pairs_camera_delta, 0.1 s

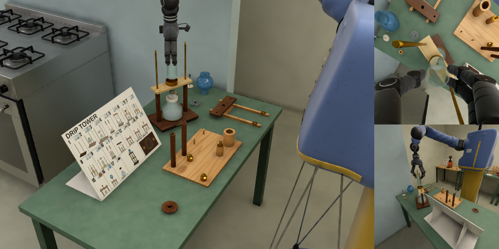R -71 -304 1841, 0 82 57, -1 57 -82, 41, tips 0 -32 177, 15 32 178, -15 31 178. Base. Camera 1136, 0 -82 -57

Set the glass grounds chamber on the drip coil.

position x=-1 y=+4 z=+2 rotation rx=-0.6 ry=+0.0 rz=+0.0 grip=-15 thumb thumb_x=+0 thumb_y=+11 thumb_z=-3 index index_x=+0 index_y=-9 index_z=-2 middle middle_x=+0 middle_y=-7 middle_z=-2 | base forward=+0 left=+0 turn_left=+0.0
